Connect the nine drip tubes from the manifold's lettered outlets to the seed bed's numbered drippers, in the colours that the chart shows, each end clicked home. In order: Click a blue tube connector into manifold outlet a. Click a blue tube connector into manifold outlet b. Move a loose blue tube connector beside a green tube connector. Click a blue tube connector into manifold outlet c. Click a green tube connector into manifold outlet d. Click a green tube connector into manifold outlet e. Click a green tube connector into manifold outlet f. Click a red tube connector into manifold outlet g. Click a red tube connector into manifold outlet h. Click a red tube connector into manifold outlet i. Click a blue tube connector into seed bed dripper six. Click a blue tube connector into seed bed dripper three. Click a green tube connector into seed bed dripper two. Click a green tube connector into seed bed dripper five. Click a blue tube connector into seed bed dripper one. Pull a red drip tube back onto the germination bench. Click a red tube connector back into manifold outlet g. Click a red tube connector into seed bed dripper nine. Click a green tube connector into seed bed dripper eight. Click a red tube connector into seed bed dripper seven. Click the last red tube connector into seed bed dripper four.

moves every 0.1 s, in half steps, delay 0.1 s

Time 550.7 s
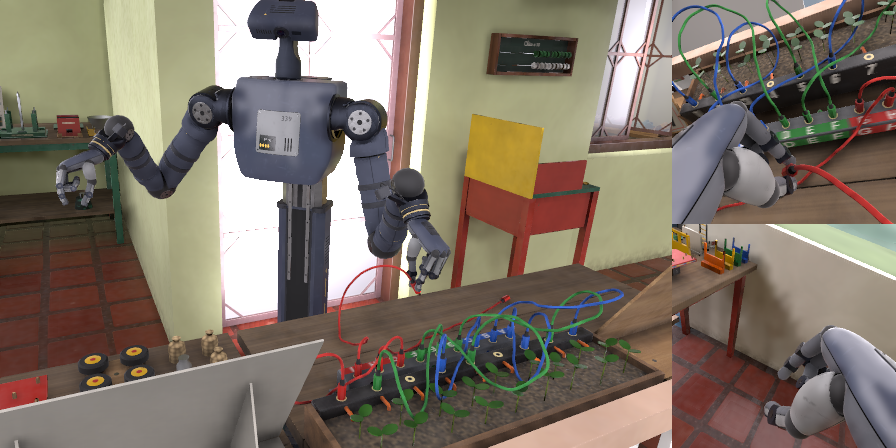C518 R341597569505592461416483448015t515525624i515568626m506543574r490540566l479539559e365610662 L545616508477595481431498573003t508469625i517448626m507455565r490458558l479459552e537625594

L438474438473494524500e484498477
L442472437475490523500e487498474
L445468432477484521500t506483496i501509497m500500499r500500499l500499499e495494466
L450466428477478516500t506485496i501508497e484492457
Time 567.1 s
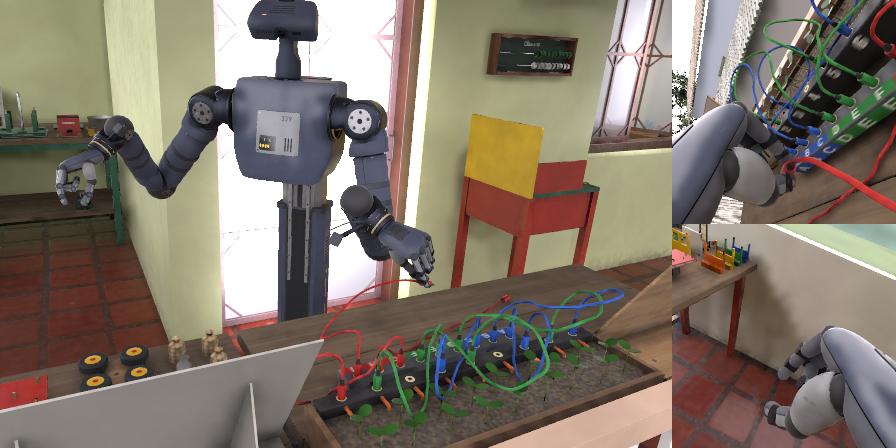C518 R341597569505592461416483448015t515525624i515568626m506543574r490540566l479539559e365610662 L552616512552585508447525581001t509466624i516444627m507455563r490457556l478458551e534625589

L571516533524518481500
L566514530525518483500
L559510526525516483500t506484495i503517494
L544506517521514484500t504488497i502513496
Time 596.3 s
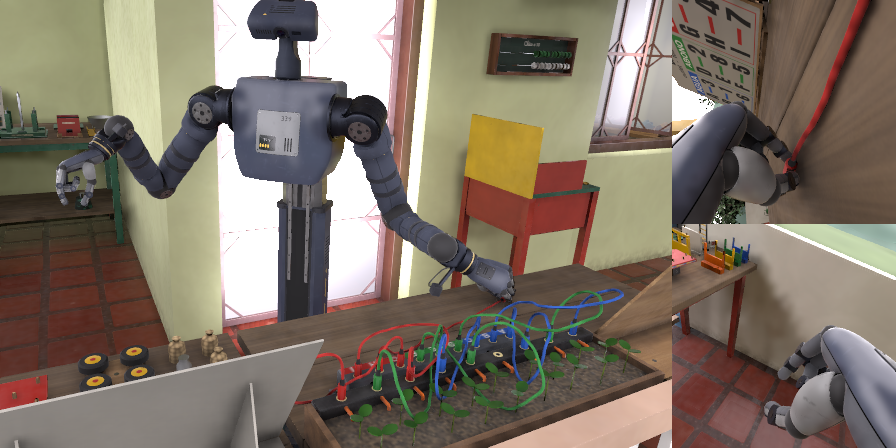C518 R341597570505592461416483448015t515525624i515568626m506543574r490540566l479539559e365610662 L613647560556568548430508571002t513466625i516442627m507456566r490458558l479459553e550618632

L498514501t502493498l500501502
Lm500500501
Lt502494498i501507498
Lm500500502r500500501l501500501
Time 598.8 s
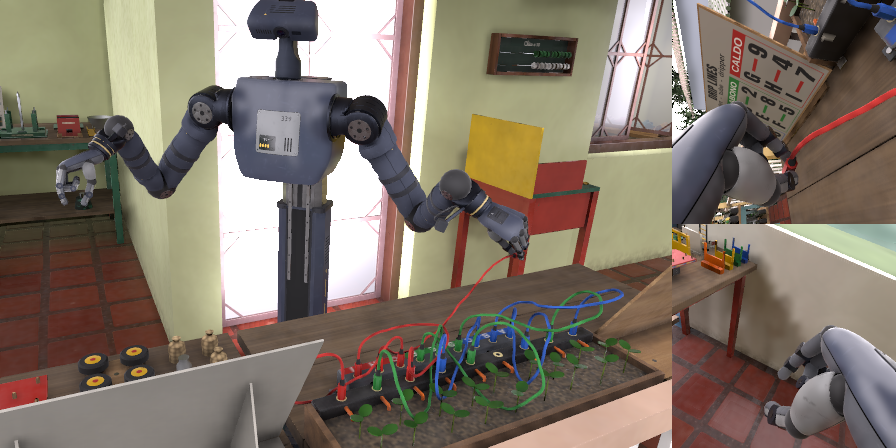C518 R341597570505592461416483448015t515525624i515568626m506543574r490540566l479539559e365610662 L610609544552579532441507580002t512465624i516442627m507455565r490457557l478459552e566613616

L498440422486502518500
L491446420484500519500
L484454415483496521500
L477462415483492521500
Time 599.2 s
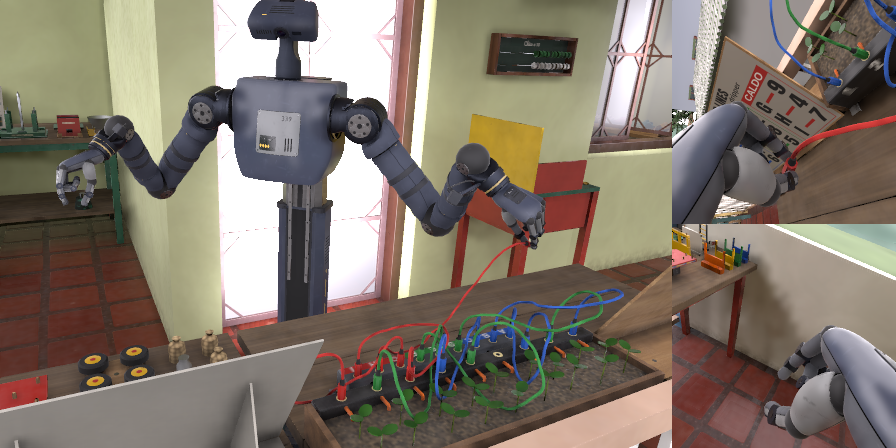C518 R341597569505592461416483448015t515525624i515568626m506543574r490540566l479539559e365610662 L609596526541588523440507580002t512465624i516442627m507455565r490457557l478459552e573607594

L472466416482486519500
L466472418480480520500i501511497
L463478423480478520500t503488496i502512496
L461484430482478517500t503487496i502514495m500500499r500500499l500500499
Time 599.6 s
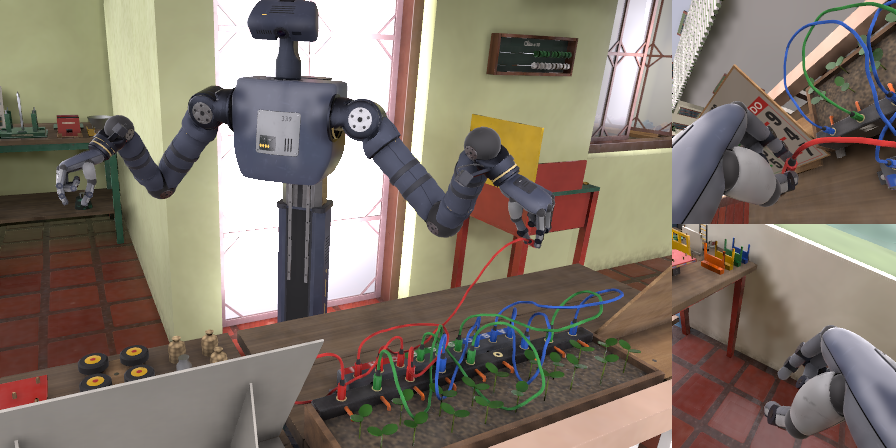C518 R341597569505592461416483448015t515525624i515568626m506543574r490540566l479539559e365610662 L602589507525596514431507572002t512465624i516442627m507455565r490457557l478459552e572601574

L457490433481478515500t503485496i502515495
L449494433479476514500t503484495i502516495m500500498
L439500435479476514500t503482494i503517494
L434504437478476512500t503483494i503518493e449500458
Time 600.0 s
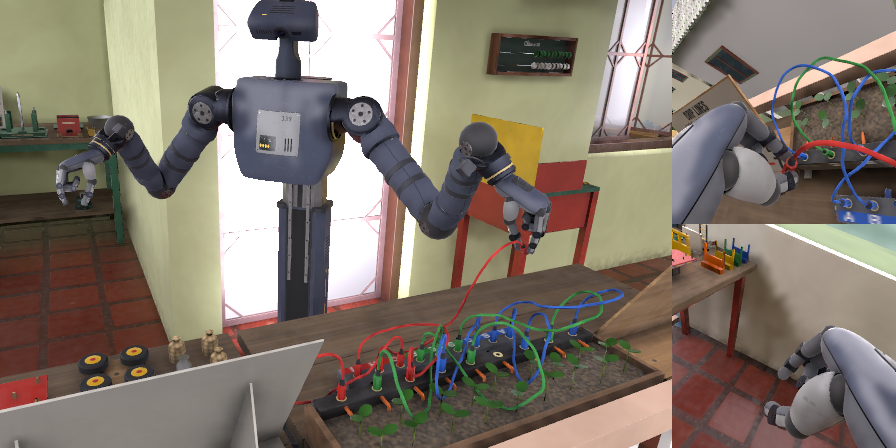C518 R341597569505592461416483448015t515525624i515568626m506543574r490540566l479539559e365610662 L592586491511599503418507557001t512465624i516442627m507455564r490457557l478459551e564597560

L433508441478476510500t504486496i503516495r500499499
L439512448478476510500t503487496i502514495
L450514459478476510500t503489497i502513496
L463518469478476510500t503491497i501510497
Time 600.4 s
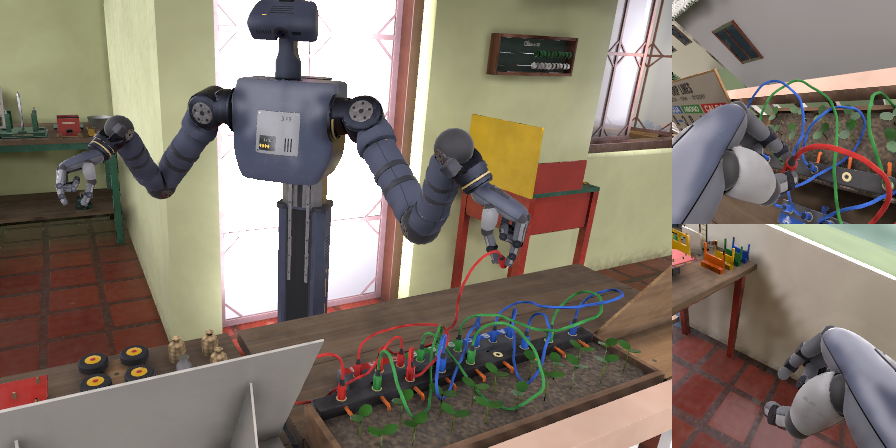C518 R341597569505592461416483448015t515525624i515568626m506543574r490540566l479539559e365610662 L578588478503599488409508540001t512465624i516442627m507455563r490457556l478459551e552598552

L473528478477476508500m500500501r500501501
L479540485475476509500m500500502l501500501
L484548488473478509500
L489550490473478509500
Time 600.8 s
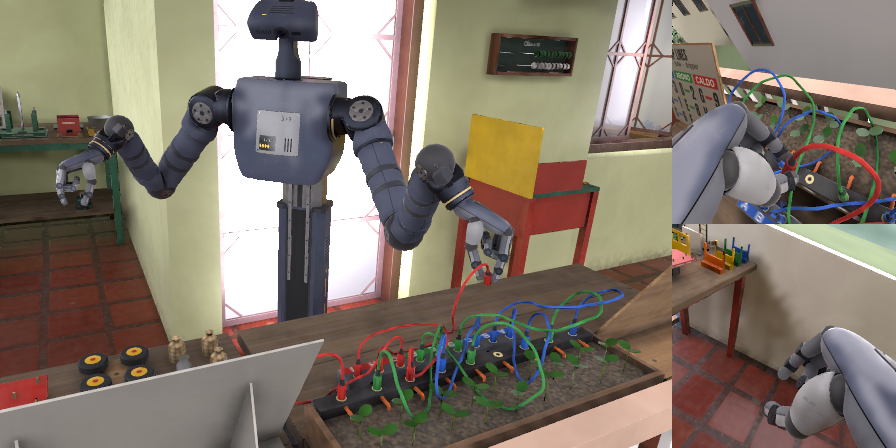C518 R341597569505592461416483448015t515525624i515568626m506543574r490540566l479539559e365610662 L571594472500596471402507521002t513466624i516442627m507455564r490457557l478459551e543603552

L495548495475476507500
L498544501476476504500
L501540502476476504500
L503538503476476502500e482524532
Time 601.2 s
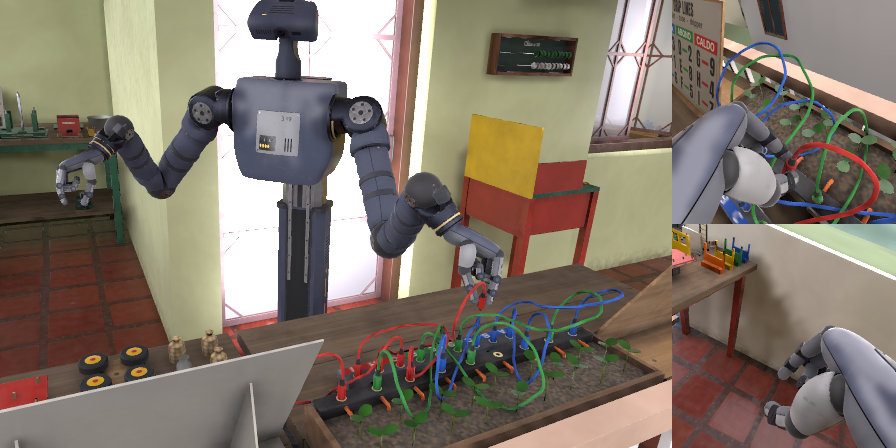C518 R341597569505592461416483448015t515525624i515568626m506543574r490540566l479539559e365610662 L569604470502588453400503502002t513466624i516442627m507455565r490458557l479459552e536611558

L503540503475476500500e484524533
L507544504475478500500
L518550504477484500500
L528552505481492497500
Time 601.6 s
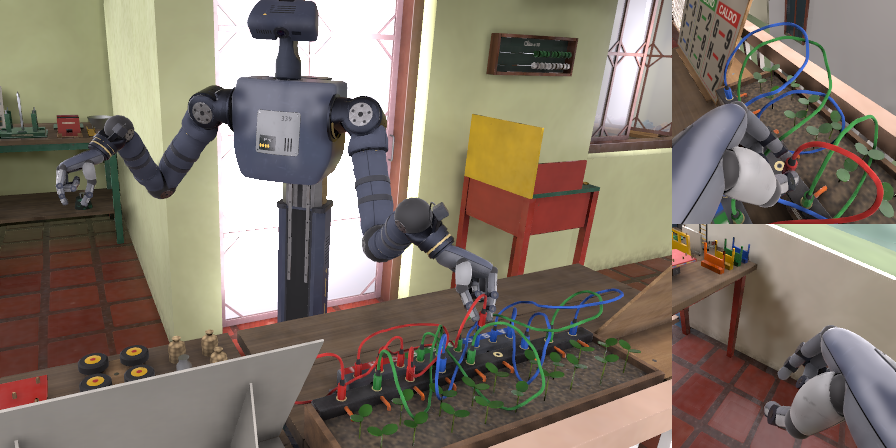C518 R341597570505592461416483448015t515525624i515568626m506543574r490540566l479539559e365610662 L571613470510578438401501484002t513466624i516442627m507455565r490458557l479459552e531616565

L533544506487496497500t503492498i502512496r500500501
L533532506494500500500
L528520505
L521514503
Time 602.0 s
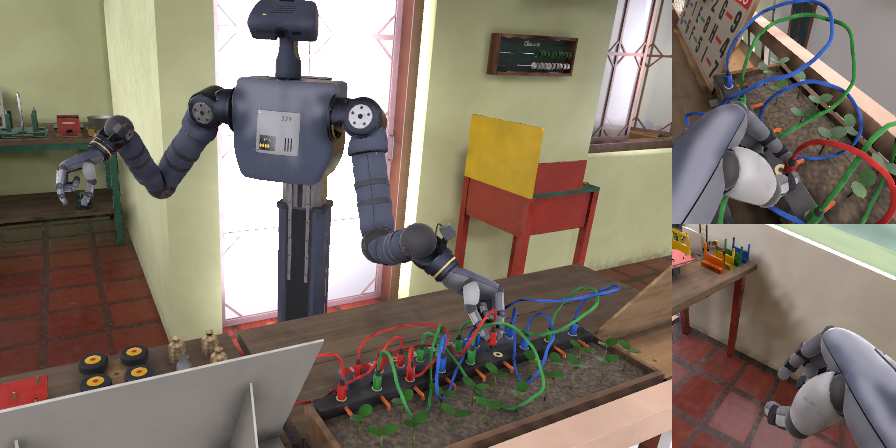C518 R341597570505592461416483448015t515525624i515568626m506543574r490540566l479539559e365610662 L577622470514571431402500480003t513467625i516443626m507455565r490458558l479459552e532620572

L511506501
hold
hold
hold
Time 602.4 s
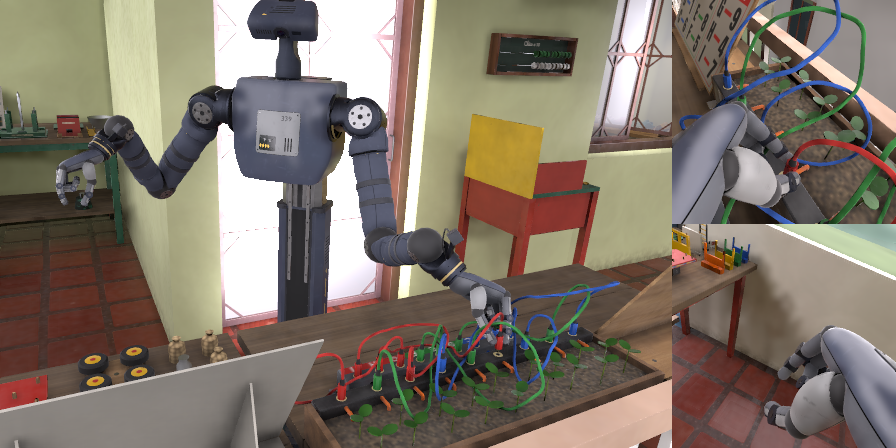C518 R341597569505592461416483448015t515525624i515568626m506543574r490540566l479539559e365610662 L580624471514571431402500481003t514467625i516443626m507455565r490458558l479459552e534620573

hold
hold
hold
hold
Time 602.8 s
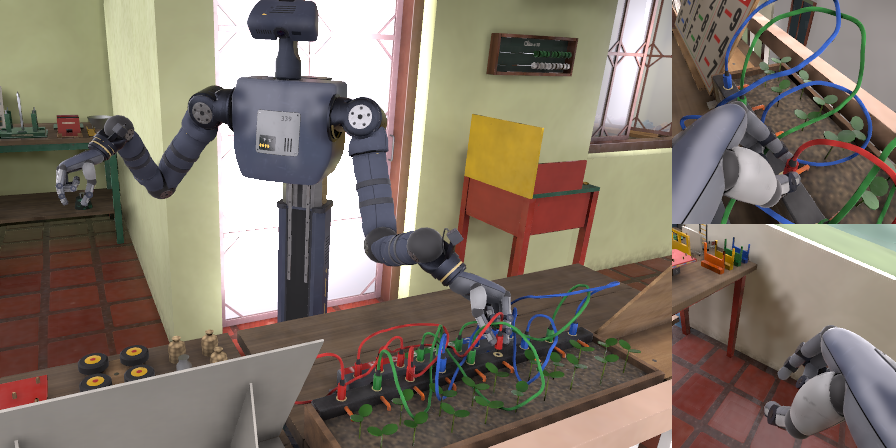C518 R341597569505592461416483448015t515525624i515568626m506543574r490540566l479539559e365610662 L580624471514571431402500481003t514467625i516443626m507455565r490458558l479459552e534620573

hold
hold
hold
hold
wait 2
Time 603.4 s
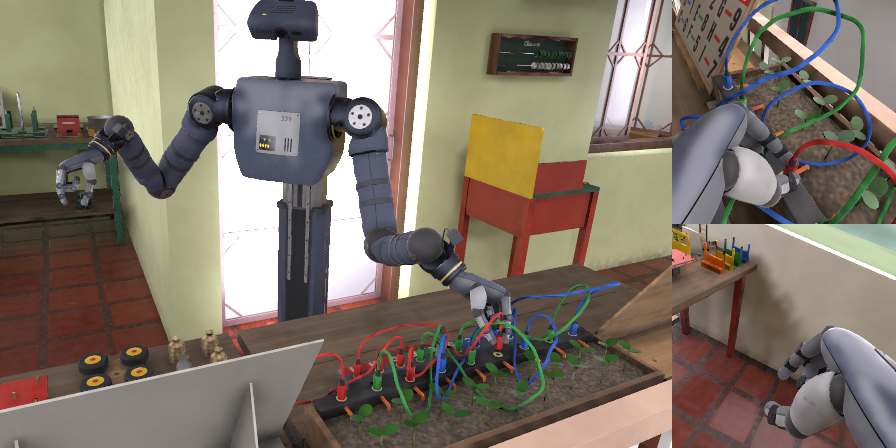C518 R341597569505592461416483448015t515525624i515568626m506543574r490540566l479539559e365610662 L580624471514571431402500481003t514467625i516443626m507455565r490458558l479459552e534620573

hold
L502502501
L505504503502500499500
L505508503
L502510501
L500512500
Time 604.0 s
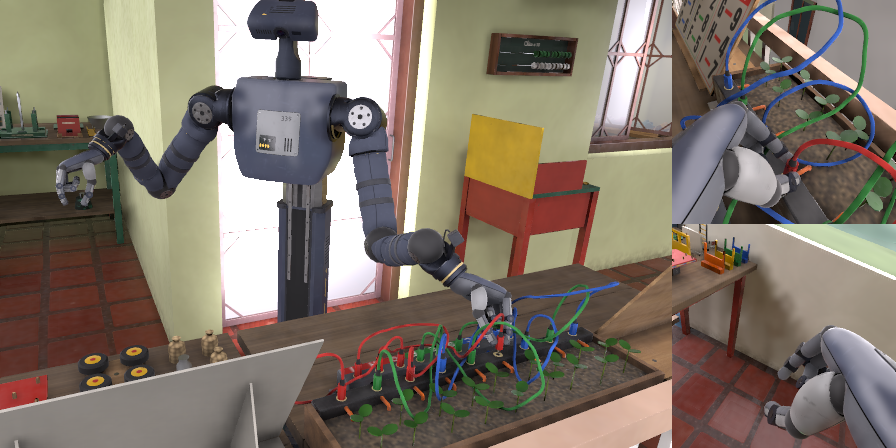C518 R341597569505592461416483448015t515525624i515568626m506543574r490540566l479539559e365610662 L581625471514572432402500481003t514467625i516443626m507455565r490458558l479459552e534620574

L498512501
Lt501489498
Lt501488497i502512496r499500499
Lt501486496i502514495m500500499l500500499
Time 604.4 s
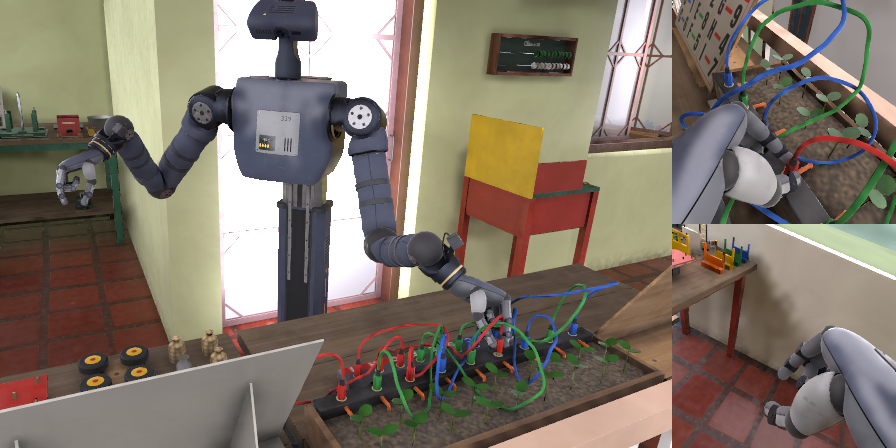C518 R341597570505592461416483448015t515525624i515568626m506543574r490540566l479539559e365610662 L581626471514571431402501481003t515467625i516444626m507455565r490458558l479459552e534620574

Lt501485495i502515495r500499498
Lt502481494i503519493
L501508502501500498500t503474490i505526489
L501512502i505526488
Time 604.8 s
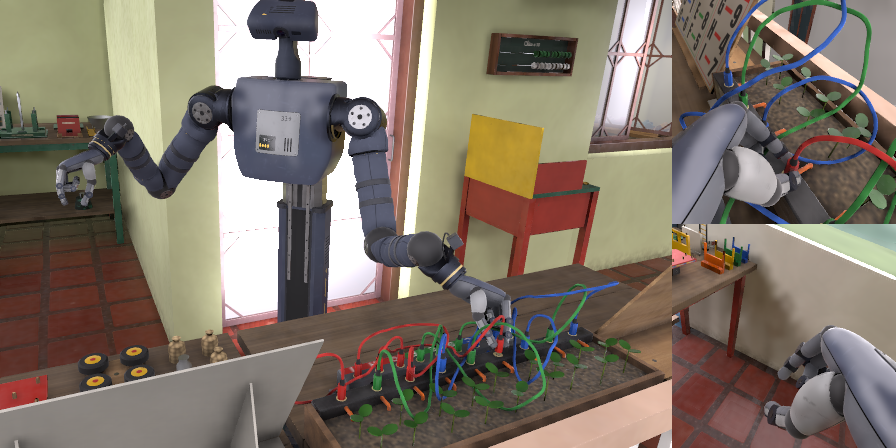C518 R341597570505592461416483448015t515525624i515568626m506543574r490540566l479539559e365610662 L581626471514571431402501481002t515467625i516444626m507455564r490457556l479459551e534620574

L500516500501500496500t503473490i505526488m500500499
L500520500503500495500
L501522502503500495500
L500524500503500495500
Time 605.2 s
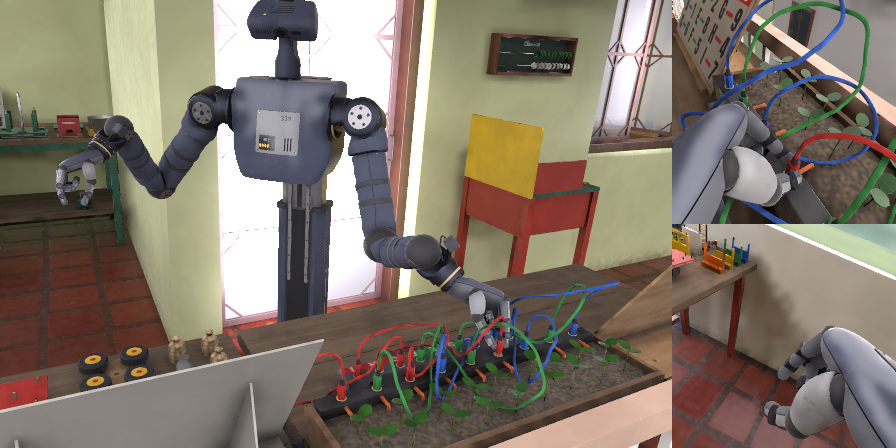C518 R341597570505592461416483448015t515525624i515568626m506543574r490540566l479539559e365610662 L581627472517571432402504481002t516467625i516445626m507455563r490457556l479459551e534620575

L500524500
hold
hold
hold
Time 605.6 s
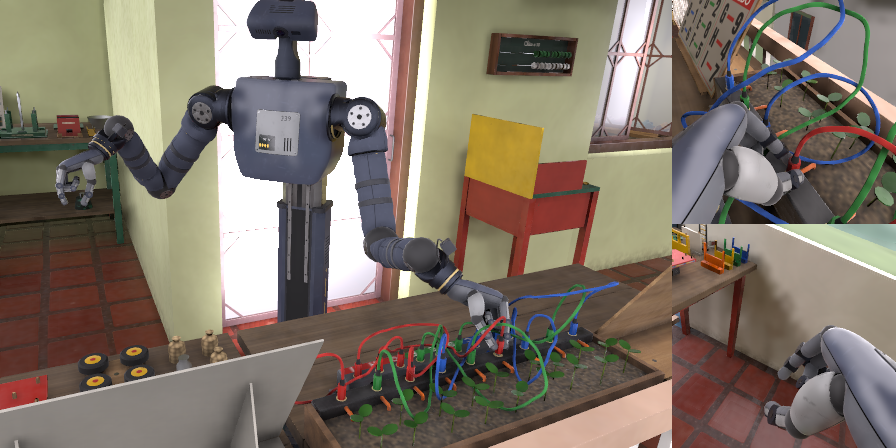C518 R341597570505592461416483448015t515525624i515568626m506543574r490540566l479539559e365610662 L581627472519571432402507481002t518467625i516444626m507455563r490457556l479459551e534621575

L498522499t500470487i505529485e505502505
Lt501469487i506530485
L498522499
hold
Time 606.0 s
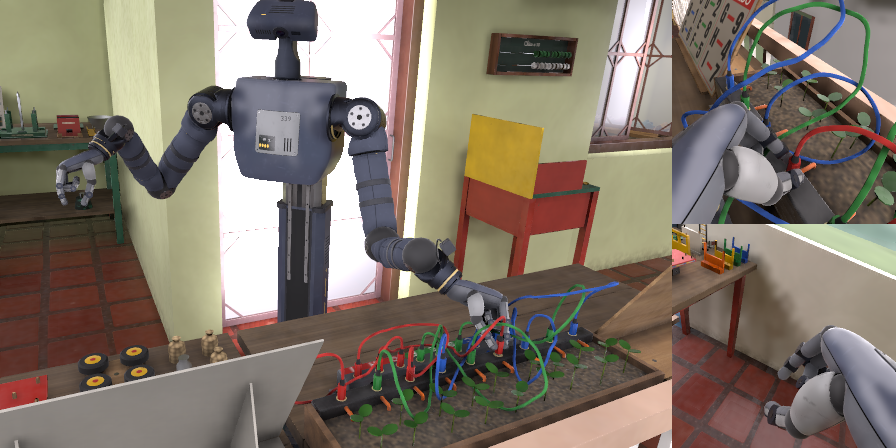C518 R341597570505592461416483448015t515525624i515568626m506543574r490540566l479539559e365610662 L581628472519571432402507480001t518466625i517444626m507455563r490457556l479459551e535621576

hold
L498524499502500499500t500468486i506531484
L496526499i506532484
hold
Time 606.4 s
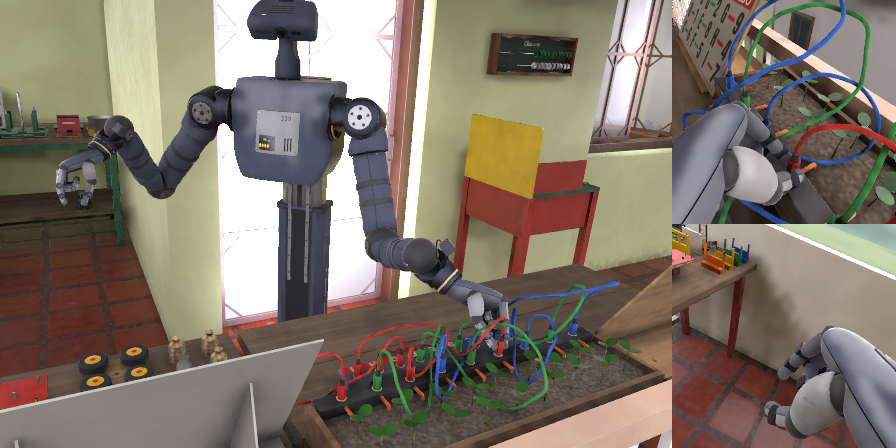C518 R341597570505592461416483448015t515525624i515568626m506543574r490540566l479539559e365610662 L581628472520570431402508480001t519466625i516444626m507455563r490457556l479459551e535621576

L498524499504502501500
hold
hold
L497524497t500468485i506534482
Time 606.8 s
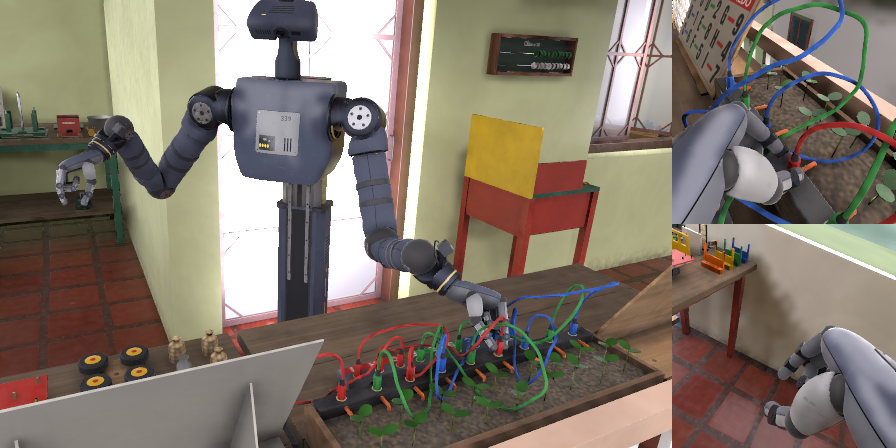C518 R341597570505592461416483448015t515525624i515568626m506543574r490540566l479539559e365610662 L580628472520570432402509481001t519465625i516443627m507455563r490457556l479459551e535621576

L496522499502500499500
hold
hold
L498514499502500506500
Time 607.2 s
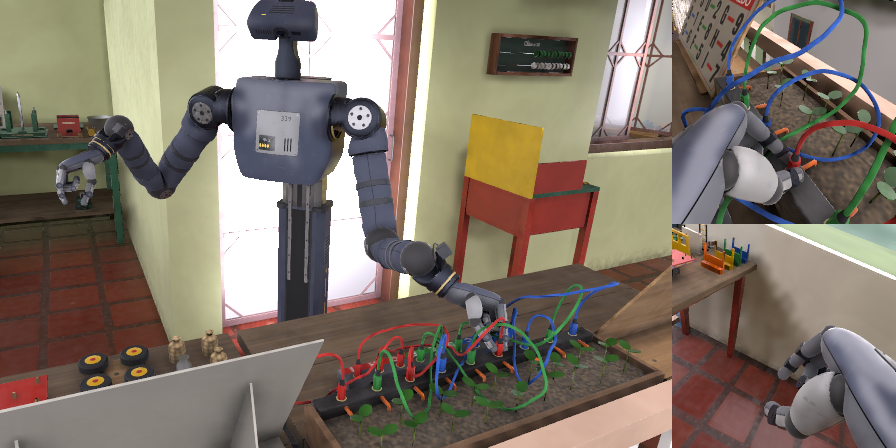C518 R341597570505592461416483448015t515525624i515568626m506543574r490540566l479539559e365610662 L580629472520570432402510481001t519465625i516443627m507455563r490457556l479459551e534621576

L499506498503500510500t500470487i506532484l499500500
L499502498501500510500t499478491i504523489m499500502r499501502l500501501
L499500498t498490497i502510496m499501504r500501503l501502505
L498500499499500504500t497507500i499491499m500501510r500502508l500502505
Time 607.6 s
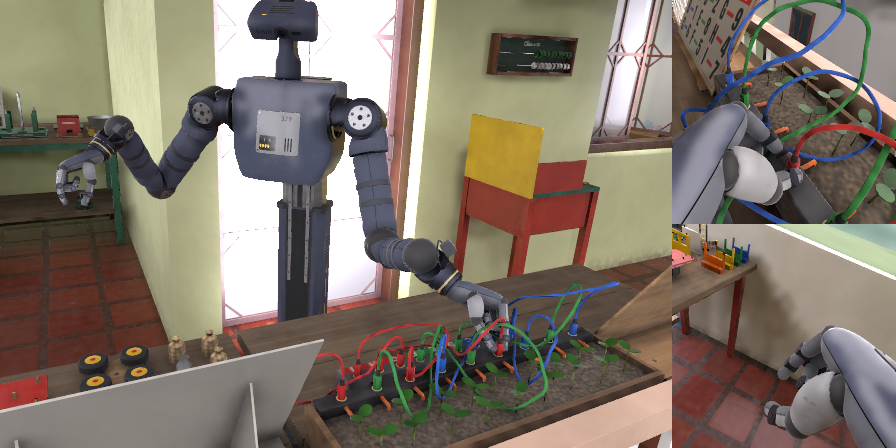C518 R341597570505592461416483448015t515525624i515568626m506543574r490540566l479539559e365610662 L580628472517571432402505480001t518465625i516443627m507455563r490457556l478459551e534621575

Lt497510500i499489499m500501508r500502507l500501504
Lt498510499i499488498r500501506l500501503
L500500500t499505500i499493500m500500502r500501504l500500504
Lt500501500i500498500m500500502r500500504l500500504
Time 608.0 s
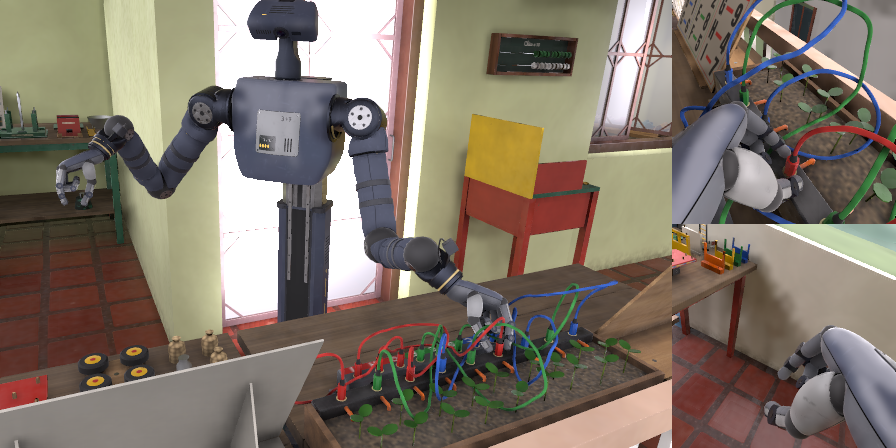C518 R341597570505592461416483448015t515525624i515568626m506543574r490540566l479539559e365610662 L580628472516572432402503480014t515474625i515433625m506456573r490460564l479461556e534621575

Li500501501l500500505
Ll500500504
hold
hold
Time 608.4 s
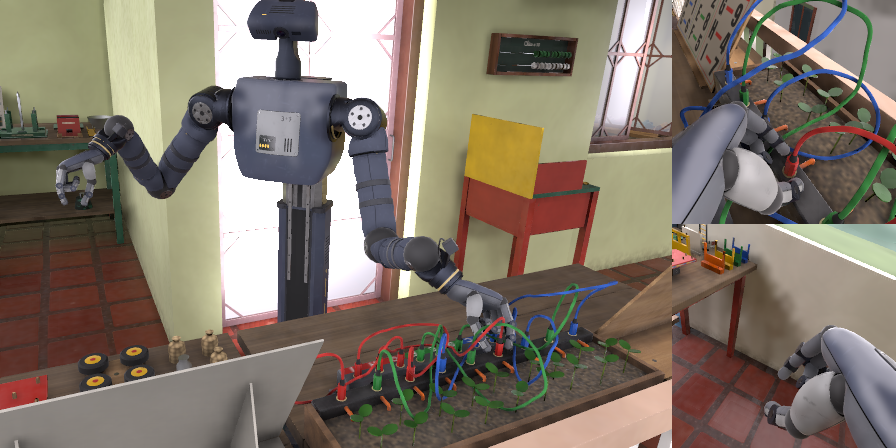C518 R341597570505592461416483448015t515525624i515568626m506543574r490540566l479539559e365610662 L580628472516572432402503480016t515475625i515432626m506457574r490460568l479461562e534621575

L500488508r500500499
L498472515500502500500
L493454527502508499500r500500498
L489436538502516499500l500500499
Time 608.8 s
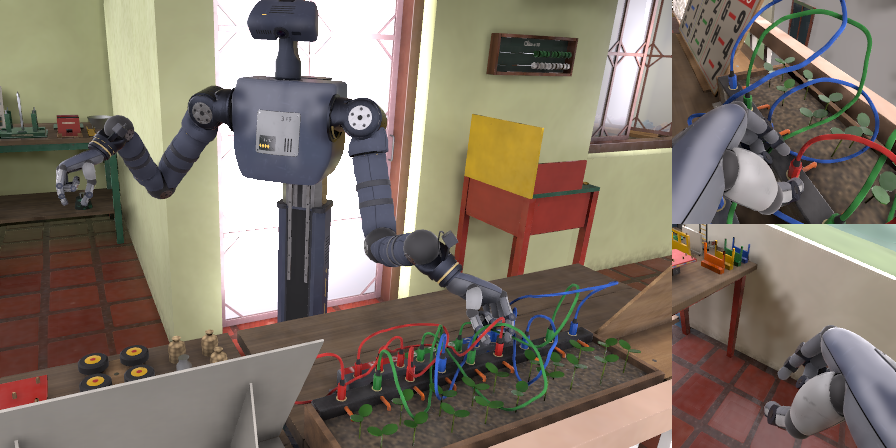C518 R341597569505592461416483448015t515525624i515568626m506543574r490540566l479539559e365610662 L579624474515572432402503482016t515475625i515432626m506457574r490460568l479461563e534621576

L484426548502522499500l500500498e527504532
L477422556504526499500e533502533
L473426561504528499500l500500498e531502531
L465432565504528499500
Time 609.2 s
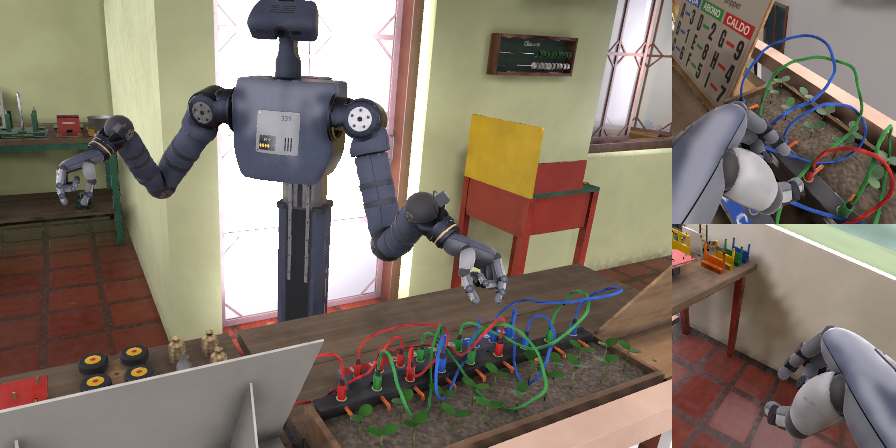C518 R341597569505592461416483448015t515525624i515568626m506543574r490540566l479539559e365610662 L575608485504573432400504499016t515475625i515432626m506457574r490460566l479461561e539622582

L456442569504528499500
L451452573504530499500
L445466575506530498500e513506540
L444478571504526501500e509506541
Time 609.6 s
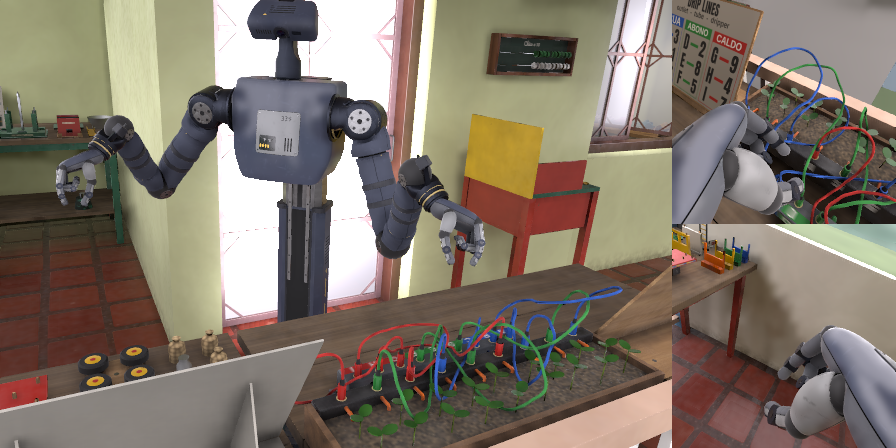C518 R341597569505592461416483448015t515525624i515568626m506543574r490540566l479539559e365610662 L564596501490575435402505520016t515475625i515432626m506457574r490460566l478461560e543623589

L464490543502516501500
hold
hold
L501502498
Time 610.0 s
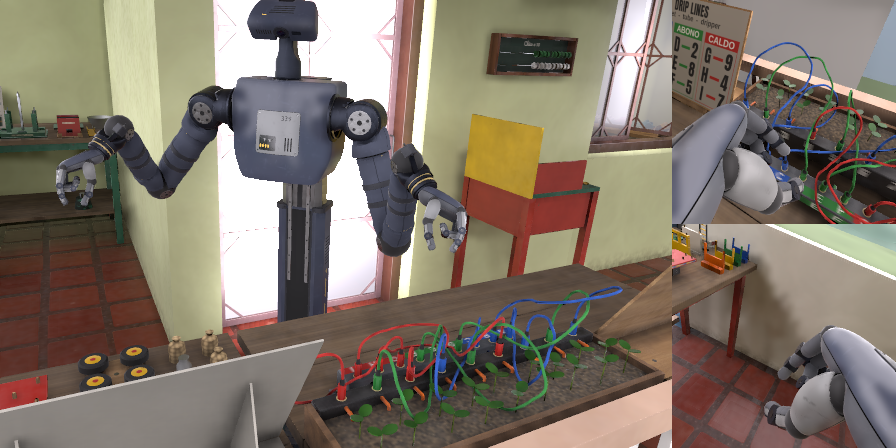C518 R341597570505592461416483448015t515525624i515568626m506543574r490540566l479539559e365610662 L558594509484576437405505530016t515475625i515432626m506457574r490460566l478461560e544624595

hold
hold
R500498500
R500494500e500494500 L500502500e498496509
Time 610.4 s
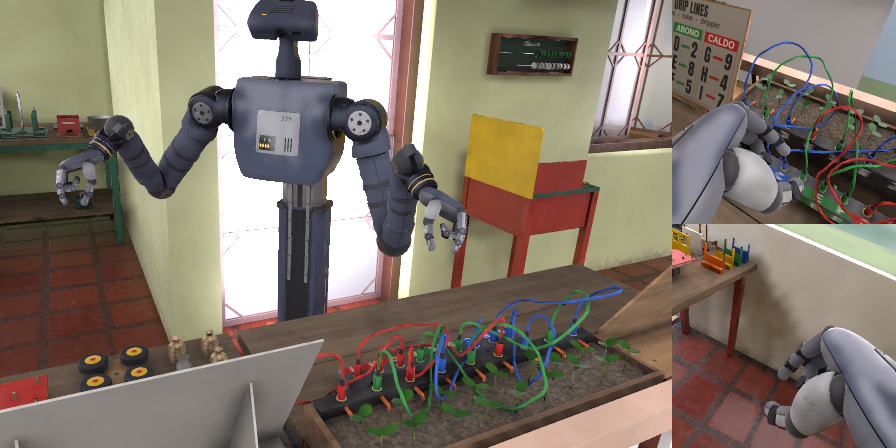C518 R341597570505592461416483448015t515525624i515568626m506543574r490540566l479539559e365610662 L558594509484576437405504530016t515475625i515432626m506457574r490460566l478461560e544624595

R500486500e501486502 Le494490516
R500480500e502478501 Le492484523
R500474500e502474501 Le489478528
R500470500e502470501 L500502500e488474532
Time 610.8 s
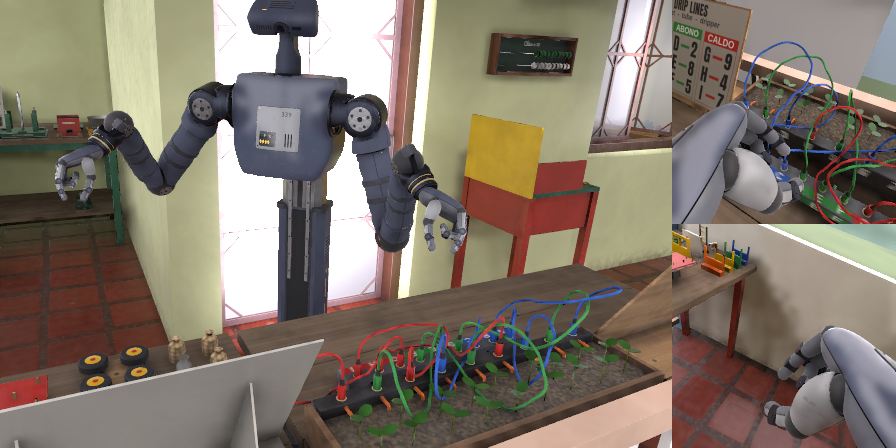C518 R341593569505592461416483448015t515525624i515568626m506543574r490540566l479539559e365607662 L558594509484576437405504530016t515475625i515432626m506457574r490460566l478461560e543622598

R500466500e501466502 Le486470535
R500462500e501462502 Le487468537
R500460500e500460500 Le486464535
R501460502e502460499 Le486464535
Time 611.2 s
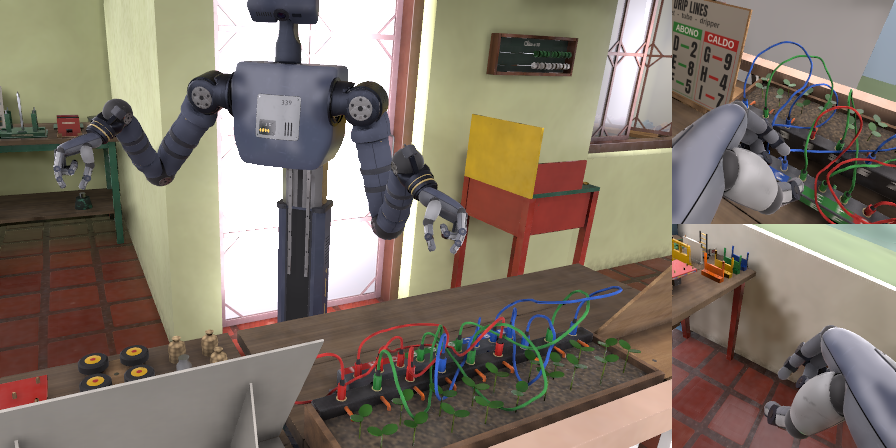C518 R341585569505592461416483448015t515525624i515568626m506543574r490540566l479539559e365599662 L558594508484576437405504530016t515475625i515432626m506457574r490460566l478461560e540615605

R500462500e502460501 Le486462533
R500464500e501462502 Le487464528
R500468500e500466500 L500500500e490468523
R500472500e500472500 Le491472519
